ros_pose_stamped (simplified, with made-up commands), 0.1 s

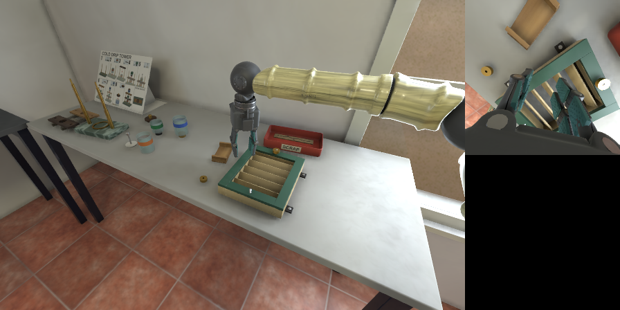R 717 99 99, 1 0 -100, 36 -93 0, 45. Base. Camera 136 17 498, 79 16 -59, 20 -98 0
pose: {position: {x: 0.7165, y: 0.0994, z: 0.0989}, orientation: {x: -0.983, y: -0.181, z: -0.005, w: 0.000}}
gripper: {position: 0.0453}
base: {forward: 0.0000, left: 0.0000, turn_left: 0.000}

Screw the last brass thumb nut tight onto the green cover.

pose: {position: {x: 0.6992, y: 0.1258, z: 0.0959}, orientation: {x: -0.918, y: -0.398, z: -0.005, w: 0.002}}
